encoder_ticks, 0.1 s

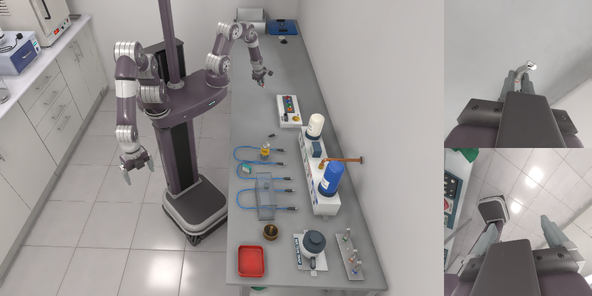R joints 44 18 17 108 0 37 -44, 318 -436 283, 0 0 -100, 0 -100 0, 94. L joints 102 32 65 58 13 4 70, -35 646 80, -6 36 -93, -8 93 37, 17. Torso joints 875. Base. Camera 1118 -672 1197, -54 45 -71, 65 76 -1
2547,2250,2238,3282,2047,2470,1549,94,3210,2412,2790,2704,2195,2089,2848,17,875,0,0,2048

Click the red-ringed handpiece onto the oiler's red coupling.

2547,2255,2229,3287,2048,2470,1549,94,3207,2327,2969,2578,2269,2069,2683,0,875,0,0,2048
